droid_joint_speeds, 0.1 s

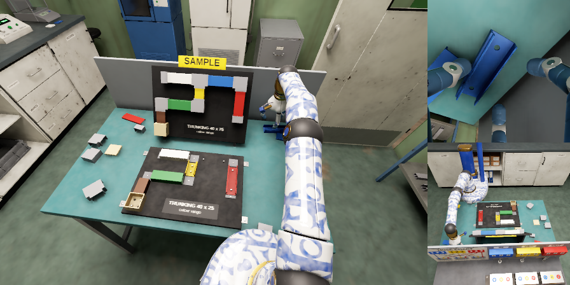R joints 6 68 14 31 -14 75 -5, 739 -40 924, 11 -3 -99, 99 10 11, 69, tips 0 -42 146, 36 21 146, -37 21 146. Torso joints 532. Base. Camera 18 161 1553, 65 8 -76, 12 -99 0

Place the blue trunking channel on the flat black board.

[-0.01, 0.07, -0.01, -0.03, 0.00, -0.04, 0.00, 0.52, 0.000, 0.000, 0.000, 0.000, 0.000, 0.000, 0.000, 0.000, 0.000, -0.001, 0.000, 0.000, 0.00]
